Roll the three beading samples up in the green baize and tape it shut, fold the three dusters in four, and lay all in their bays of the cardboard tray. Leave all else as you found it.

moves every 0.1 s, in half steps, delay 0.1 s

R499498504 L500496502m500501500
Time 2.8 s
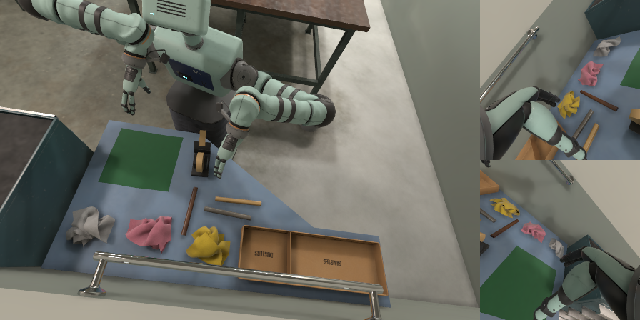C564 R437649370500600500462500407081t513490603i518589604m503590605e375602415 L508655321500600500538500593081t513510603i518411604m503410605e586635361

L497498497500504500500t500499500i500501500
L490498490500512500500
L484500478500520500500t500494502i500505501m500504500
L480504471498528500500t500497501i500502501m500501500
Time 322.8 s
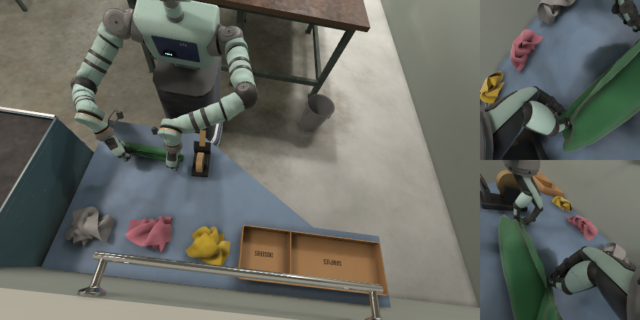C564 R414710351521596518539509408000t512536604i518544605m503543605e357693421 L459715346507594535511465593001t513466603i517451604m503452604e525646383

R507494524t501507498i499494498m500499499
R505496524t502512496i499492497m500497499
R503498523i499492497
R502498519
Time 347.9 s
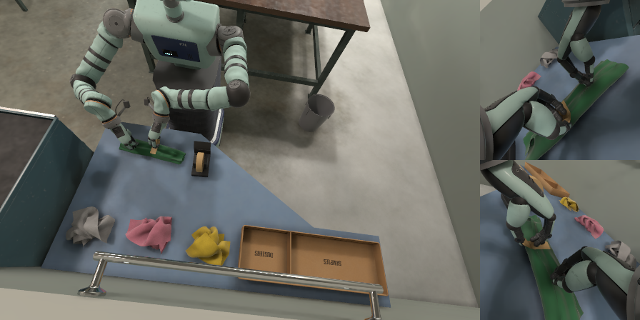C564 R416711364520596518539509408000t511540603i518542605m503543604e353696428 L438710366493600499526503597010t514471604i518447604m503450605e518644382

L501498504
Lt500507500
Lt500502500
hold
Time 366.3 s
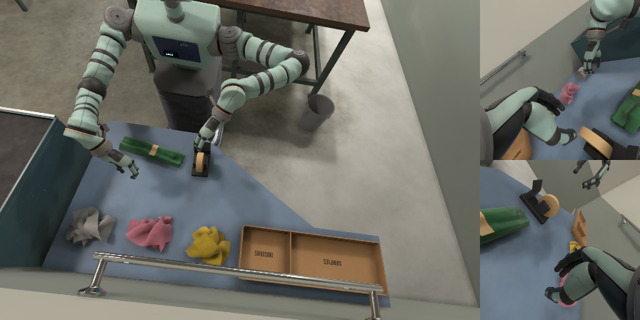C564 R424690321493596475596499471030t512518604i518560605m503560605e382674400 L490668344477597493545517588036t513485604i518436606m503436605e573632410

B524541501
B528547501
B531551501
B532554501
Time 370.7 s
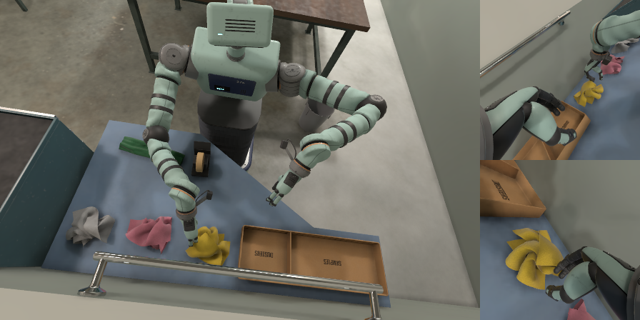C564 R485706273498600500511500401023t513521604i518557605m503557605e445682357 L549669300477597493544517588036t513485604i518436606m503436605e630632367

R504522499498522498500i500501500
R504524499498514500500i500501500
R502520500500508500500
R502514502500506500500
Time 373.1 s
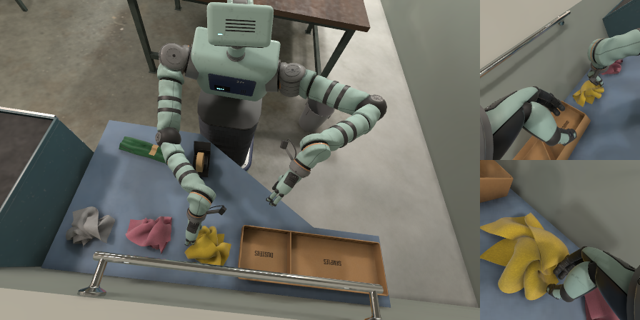C564 R486715272500600500463500407019t513524604i518555605m503556605e455684358 L549669300477597493544517588036t513485604i518436606m503436605e630632367

R497498503i500501500
hold
R499500504
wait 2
R498498502
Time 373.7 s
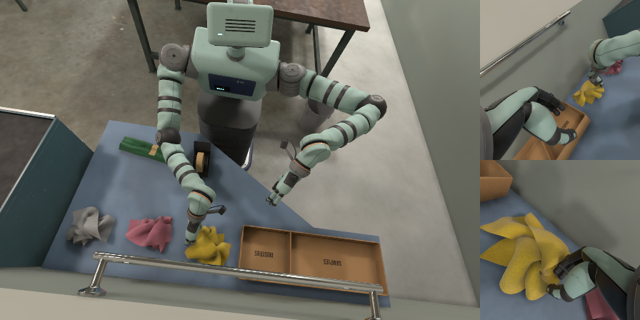C564 R486715272500600500463499407019t513524604i518556605m503556605e455685358 L549669300477597493544517588036t513485604i518436606m503436605e630632367

R498500502
hold
R499500504t500501500i500499500m500498500
Rt500504500i500498500m500499500
Rt501509498i500494499m500497499
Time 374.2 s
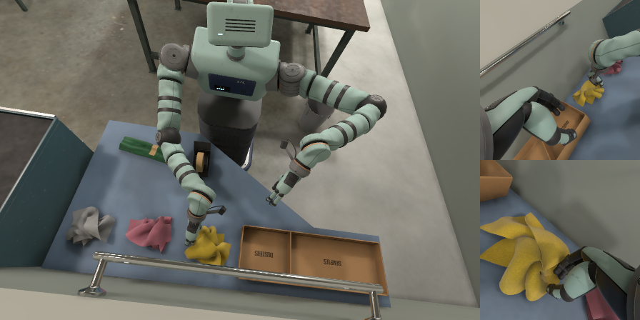C564 R486716272500600499463499407018t513524604i518555605m503555605e456684358 L549669300477597493544517588036t513485604i518436606m503436605e630632367

Rt501513496i499491497m500496498
Ri499492498m500496499
hold
Rt499492503i501505502m500501501
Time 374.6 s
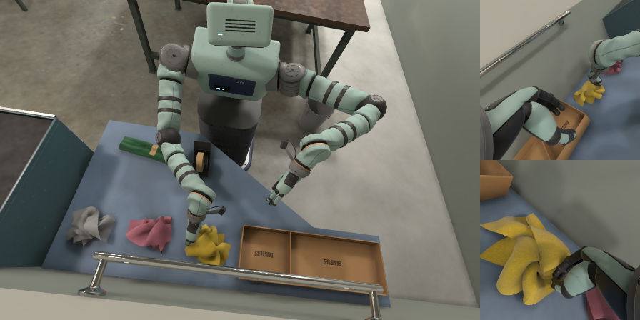C564 R486716272500600500463499407000t514536601i517547603m504551604e456685358 L549669300477597493544517588036t513485604i518436606m503436605e630633367

Rt499493503i501504502
Rt500500501i501500500m500499500
Rt501510497i500495498m500496499
Ri499494498
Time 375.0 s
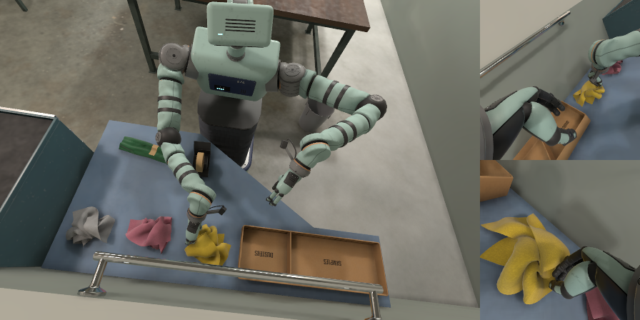C564 R486716272500600500463499407004t513532603i518548604m504551604e456685358 L549669300477597493544517588036t513485604i518436606m503436605e630632367

Rt499493502i500505502m500502501
Rt499492503m500503502
R497492503t500498502i500501502m500498501
R495488505i500498501
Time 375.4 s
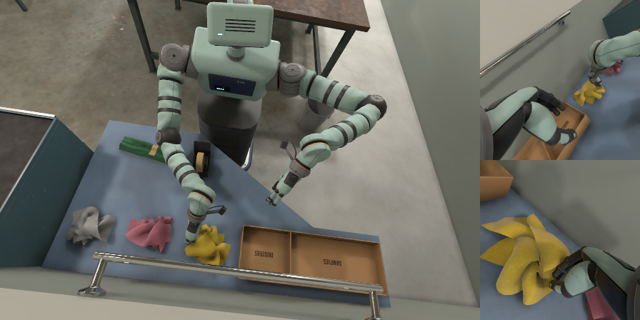C564 R486716272500600500463499407007t512530604i518549605m503551605e456685358 L549669300477597493544517588036t513485604i518436606m503436605e630632367

R494480507t500504500i500496500m500495500
R493474511500496500500t500504500i500494500m500495500
R491470514500494500500t500504500i500495500m500495500
R491470514500494500500t500504501i500494499m500495500
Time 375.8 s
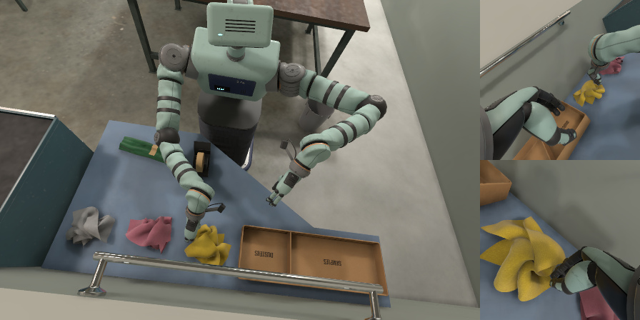C564 R485712274500600500464499407000t513535604i518545606m503545605e454685358 L549669300477597493544517588036t513485604i518436606m503436605e630632367

R491472514500494500500t500504500i500494498m500495500
R492474517500492500500i500498499m500499499
R492478517500494500500t500502499m500500499
R493482513502496498500
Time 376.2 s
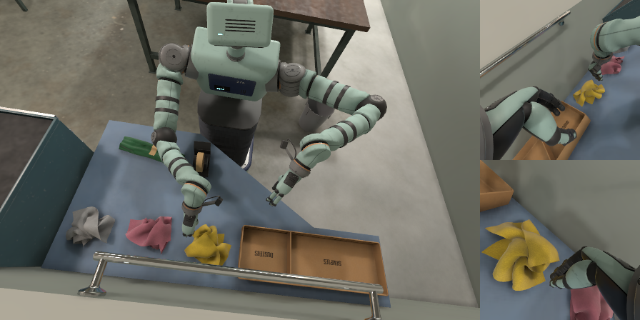C564 R483706276500600499469499405000t512535605i518543606m503541605e451686359 L549669300477597493544517588036t513485604i518436606m503436605e630632367

R496488509t501504498i499497499m500499500
R497494505500498500500t501505498i499496499
hold
R500496502m500499499
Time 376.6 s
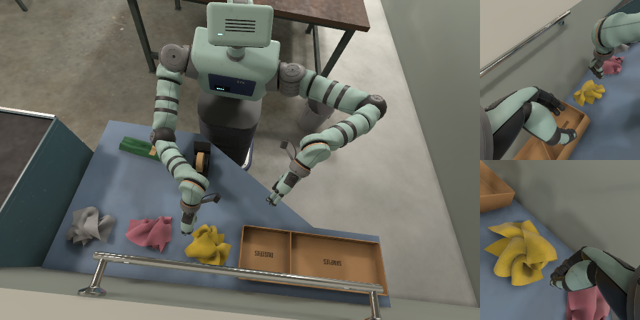C564 R482705278500600500471500404000t512536605i518544606m503542606e450687359 L549669300477597493544517588036t513485604i518436606m503436605e630632367

Rt501504499
Rt501504499i500497499
hold
Rt501504499
hold
Rt501504499
hold
Rt500503499i500499500
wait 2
Rt501504499i500498499
Ri500497499
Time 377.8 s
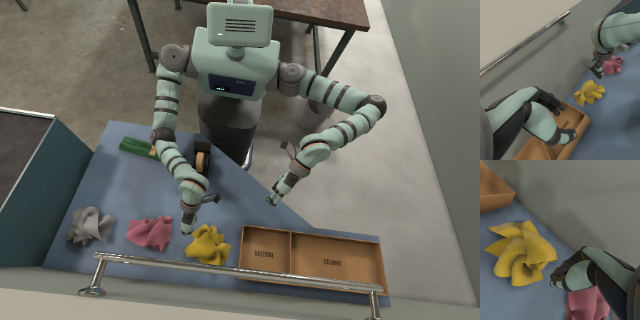C564 R483705278500600500471500404000t512535605i518543606m503542605e450686359 L549669300477597493544517588036t513485604i518436606m503436605e630632367

Rt501505499
Ri499496499
Rt501504499i499497499
Rt501503499
Rt501502499m500499500
Rt500502499i500499500
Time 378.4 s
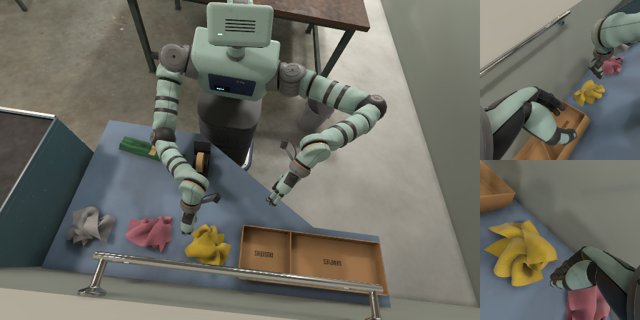C564 R483705278500600500471500404000t512535605i518542606m503542605e450686359 L549669300477597493544517588036t513485604i518436606m503436605e630632367

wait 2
Rt501503499i500498499
Rt501504499i500497499
Rt501505499i500497499
Ri499496499
Rt501504499i499497499
Rt501503499
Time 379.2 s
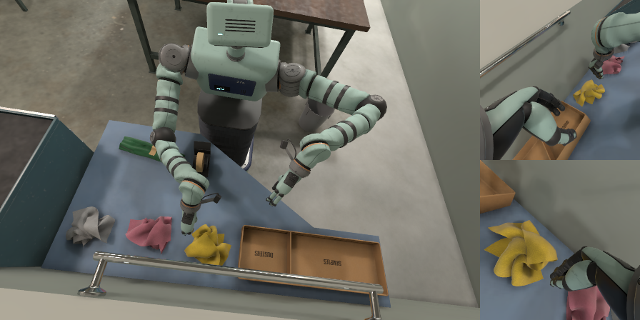C564 R483705278500600500471500404000t512536605i518543606m503542605e450686359 L549669300477597493544517588036t513485604i518436606m503436605e630632367

Rt501502499i500498499
Ri500499500
Rt501502499
Rt501503499
Rt501504499
Ri500498500
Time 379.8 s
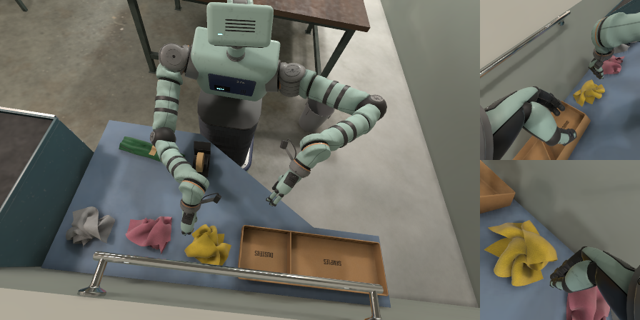C564 R483705278500600500471500404000t512535605i518543606m503541605e450686359 L549669300477597493544517588036t513485604i518436606m503436605e630632367

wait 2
Rt501504498
Ri500497499
hold
Rt501505499i499496499m501499499
Re493490496
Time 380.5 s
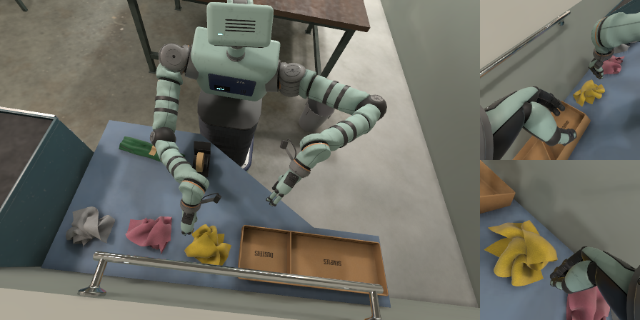C564 R483705278500600500471500404000t512536604i519543606m503541605e450686359 L549669300477597493544517588036t513485604i518436606m503436605e630632367

Re474470490
Rt500504499i500497499e458452485
Rt500503499i500498499e457442482
Re463438483
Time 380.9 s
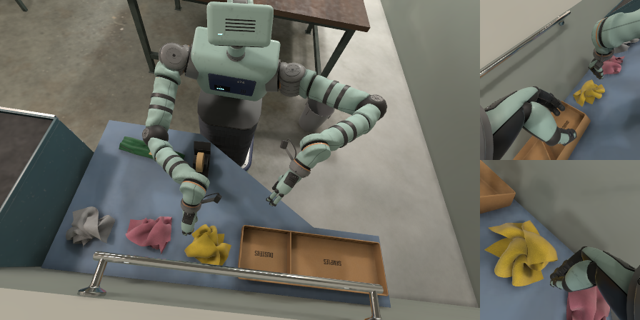C564 R483705278500600500471500404000t512536605i518543606m504542605e444681357 L549669300477597493544517588036t513485604i518436606m503436605e630632367

Re471432485
Re478430489
Re486430491
Re494430490
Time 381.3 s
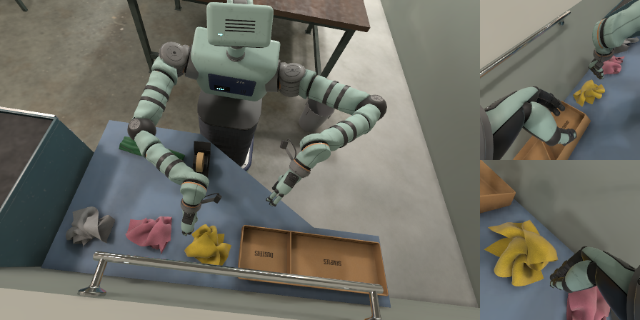C564 R483705278500600500471500404000t512535605i518541605m504542605e437666354 L549669300477597493544517588036t513485604i518436606m503436605e630632367

Re502432492
hold
Re507486497
Rt501504498i500501500
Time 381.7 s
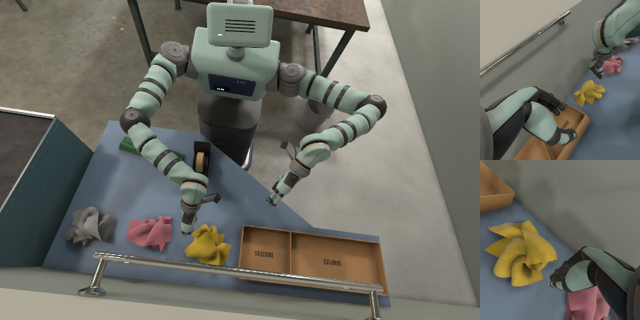C564 R483705278500600500471500404000t512535605i518541605m504542605e436653353 L549669300477597493544517588036t513485604i518436606m503436605e630633367

hold
hold
Rt500505499i501500500
R497496505 L495500497m500501500
R494490509498496498500t500502499i501502500m500501500 L484508482499504496500
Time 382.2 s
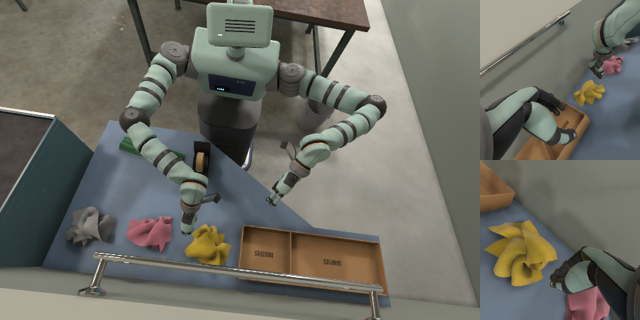C564 R483705278500600500471500404000t512534604i518541605m504541605e436652353 L549669300477597493544517588036t513485604i518436606m503436605e630633367

R489482514495492493500t500498499i501505500m500503500 L471518465500510492500i500501500m501500500
R483476521494490488500t500494499i501510501m500506500 L458528450499512487500t500495500i500504500m500501500
R479470528494488488500t500497500i500506501m500503501 L452536440497514485500t500498500i500502500m500502500
R477468532494486488500t500494501i500508500m500506501 L450540438497516485500t500496500i500503500
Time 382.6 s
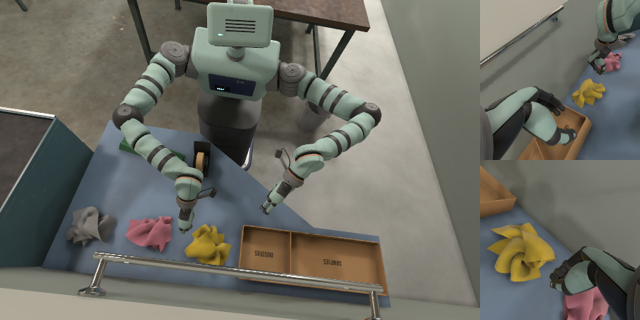C564 R481701280505600497476498403000t512533604i519544606m504544605e429651356 L544674292482598494550514585034t513484604i518438606m504437605e623635359

R474466533495486487500t501496500i499505499 L451542442498516483500t500501500i500501500m500501500
R474466533495486487500t501496500i499505499m500505499 L453544446497516485500t499500500i500500499m500501500
R472466535495486485500m500503500 L452546448497514487500i500499500m500501500
R467464538494488480500t500497500i500503500m500504500 L450550450496512489500t500499500i500499500
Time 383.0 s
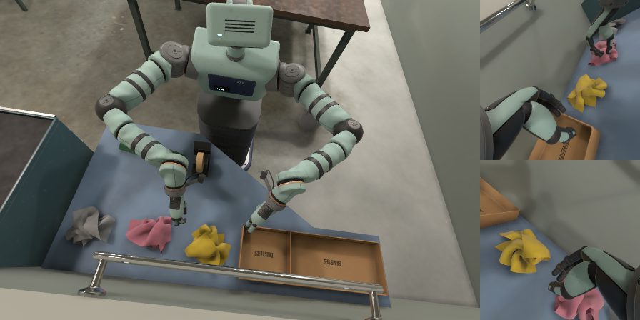C564 R476695287515599493486495401011t512527604i518551605m504550605e415649362 L533684279493600496562508578031t513482604i518440605m503438605e608642346

R462462541495488476500t500496500i500504500m500504500 L448552449498510491500
R459462544495486474500i500502500 L449556452498510491500t501495499i500503499m500501499
R459462544495486474500t500496500i500503500m499504500 L452556457498510491500t500499500i500501500m500500501
R462464541495486474500 L461550465497510493500t500496500i500503500m500501500
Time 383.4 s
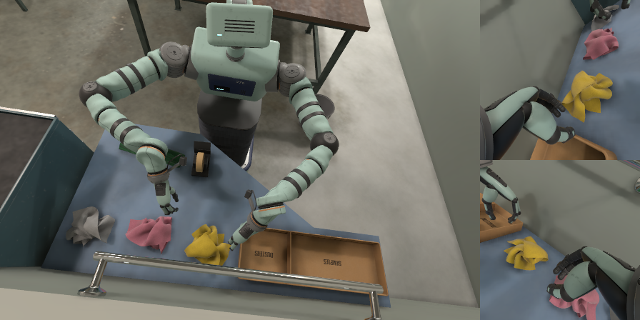C564 R468687295532594491495492400019t512524604i518555605m504555605e401648375 L522696267500600496569503572029t513481604i518440605m503440605e590650339

R467466538497488475500t501497500i500503500m500503500 L471546475497510493500t501492498i500505499m500503499
R474470533499490479500m500502500 L483540484497506495500t500501500i500499500m500501500
R478474526498492483500t500497500i500503500m500503500 L492534490
R483478523497494485500m500502500 L495530495498502500500i500497501
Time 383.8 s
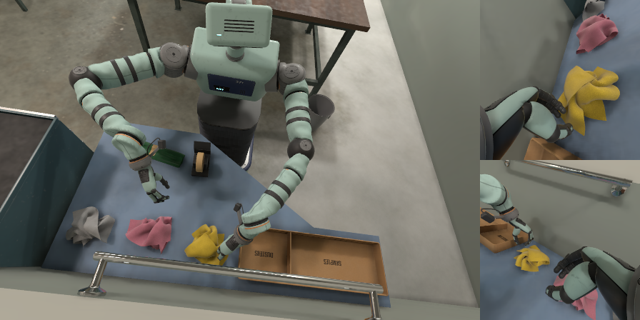C564 R461680303548587491502489401025t513521604i518558605m503558605e391647388 L515707261505600496574499567020t513475603i518443604m503441605e574658337

R485482521497494487500m500502500 L497524497
R491486514498496491500 L500516500
R496490509499498494500 L502508502
hold
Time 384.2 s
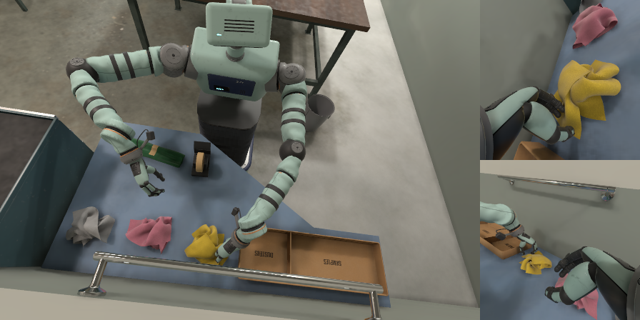C564 R458676307557582491505486401029t513518604i518560605m503561605e388646395 L514714259505600495575499566027t513480604i518440605m503440605e568661338

L503496505
hold
hold
hold
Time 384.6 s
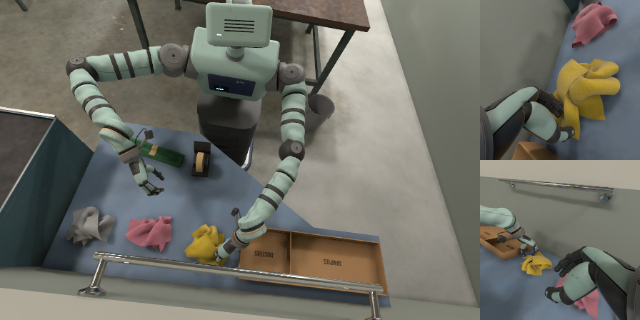C564 R457676308558581492505486401030t513518604i518560605m503561605e388645395 L514714259505600495575499566027t513480604i518440605m503440605e568662338

hold
R505498503 L503494507
L505494507
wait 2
L501500506
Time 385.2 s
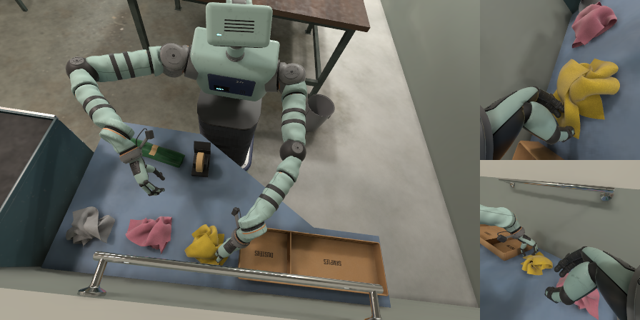C564 R458676308558581492505486401030t513518604i518560605m503561605e388646395 L514714259505600495575500566027t513480604i518440605m503440605e569662338

L501504506
L503504505
hold
hold
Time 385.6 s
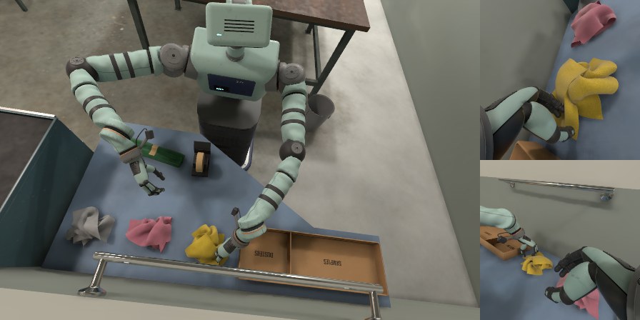C564 R458676308558581492505486401030t513518604i518560605m503561605e388646395 L514715259505600495575500566027t513480604i518440605m503440605e569662338

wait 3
L501498504
L501500504
L503502505
hold
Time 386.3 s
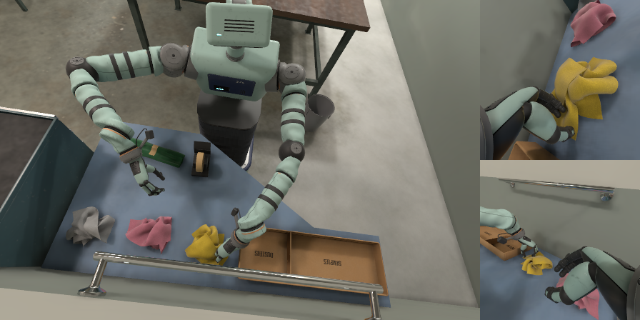C564 R458676308558581492505486401030t513518604i518560605m503561605e388646395 L514716259505600495575500566027t513480604i518440605m503440605e568663338

L503500505500502500500
L503502505
L503502505500500500500
Lt500498500i500502500m500501500
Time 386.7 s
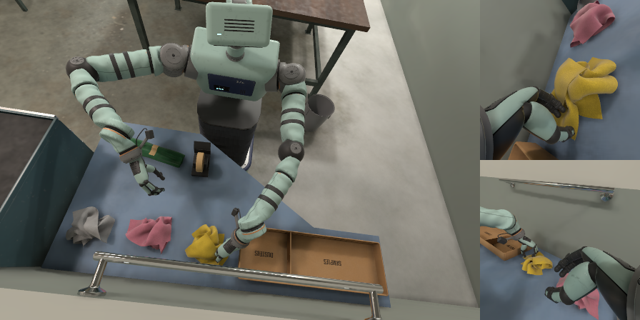C564 R458676308558581492505486401030t513518604i518560605m503561605e388646395 L514716259504600495575500566027t513480604i518441605m503440605e568663338

Lt501493499i500505499m500503499
L505500505t501488497i500508498m500504498
Lt501487497i500509498m500505499
R504496501 L503500505
Lm500503500
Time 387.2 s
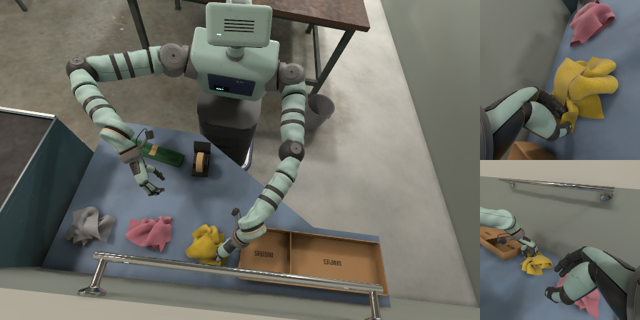C564 R458676308558581492505486401030t513518604i518560605m503561605e388646395 L514716259505600495575500566012t514470602i518448604m503445604e568663338

Lt500497500i500503500m500503500
L503500507t500499500i500502500
Lt499502501i500500501
L505500505t499503501
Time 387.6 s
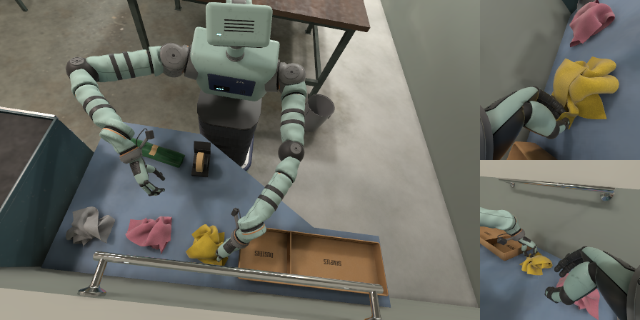C564 R458676308558581492505486401030t513518604i518560605m503561605e388646395 L514716259505600495575500566003t514466601i517452603m503448604e568663338

Lt499504502i500498501
L503502505t500504502m500499501
Lt500503501i500498501
Lt500504501i500497501
Lt500502502i500500502m500503501
Lt500499500i500499501m500501500
L503502503t501493498i500502499m500503499
Lt501488496i500506498m500505498
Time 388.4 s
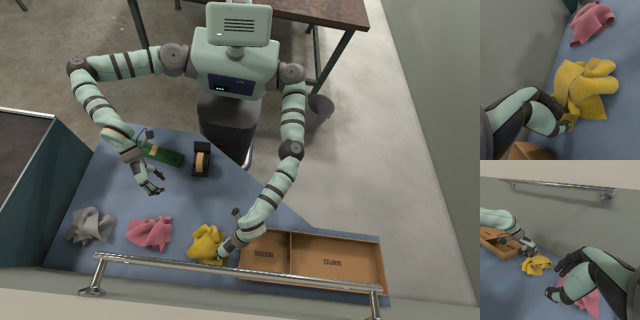C564 R458676308558581492505486401030t513518604i518560605m503561605e388646395 L514716259505600495575500566006t513469604i517452605m503449605e568663338

L503500505i500506498
L505500505
hold
hold
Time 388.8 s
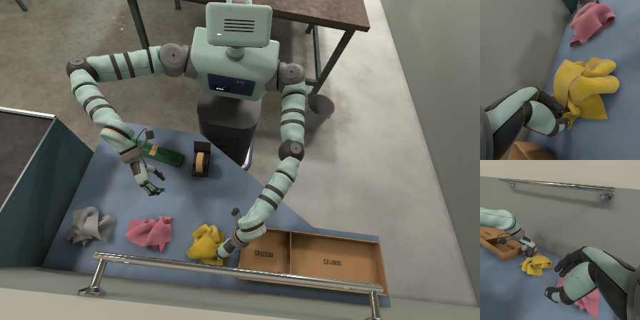C564 R458676308558581492505486401030t513518604i518560605m503561605e388646395 L514716259505600495575500566001t513466603i517453604m503452604e568663338

L503502505
hold
Lt501491497
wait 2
L503494505
L503486507
L502468509500498502500i500506498
L499452512m500503499
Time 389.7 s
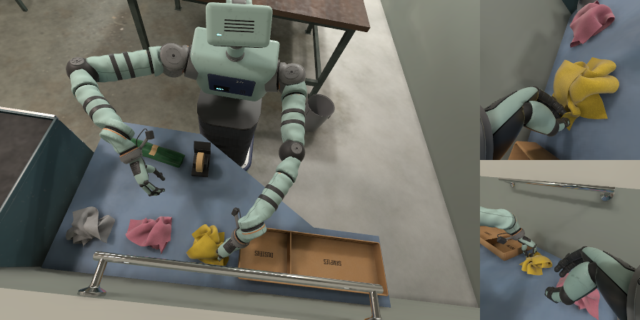C564 R458676308558581492505486401030t513518604i518560605m503561605e388646395 L514715259505600495575500566000t513465603i518452604m503452604e569662338

L496436520499496504500
L492424525499494506500t501491497i499507498
L492418527499494506500
L494414527499494506500t501490496
